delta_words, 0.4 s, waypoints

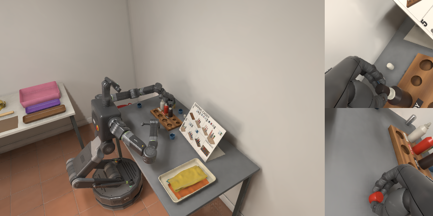R -103 1259 1391, 0 100 0, 0 0 100, 13, tips 14 33 123, 23 61 125, 5 62 125, -10 43 56, -22 42 51. L 48 1125 1620, 4 100 2, -100 4 -8, 13, tips 15 -32 124, 23 -61 125, 6 -61 125, -10 -43 56, -22 -42 51. Base. Camera 1281, -1 58 81, 100 2 0

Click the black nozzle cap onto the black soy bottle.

R right 0 tipaway 0 close 13t502530486i497483493m501484492r500500500l500500500 L down 12 away 1 tipaway 0 close 13t503469486i497519492m500516492r500500500l500500500 B500500500
